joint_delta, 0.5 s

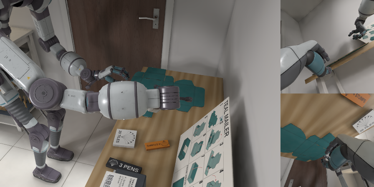R joints 76 19 -41 52 94 -107 109, 787 -52 936, -32 94 -7, -33 -18 -93, 28, tips 22 33 153, 30 82 155, 6 82 154. L joints 0 25 -22 111 -116 -37 127, 560 189 806, 93 2 -37, -37 0 -93, 26, tips 21 -35 153, 30 -81 154, 6 -81 155. Torso joints 497. Base. Camera 938 -922 1593, -19 77 -60, 97 25 2

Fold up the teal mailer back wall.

R500500500501500500501499t500500500i500500499m500500500 L553494499458506522513493t500495499i500504500m500503499 B500500500
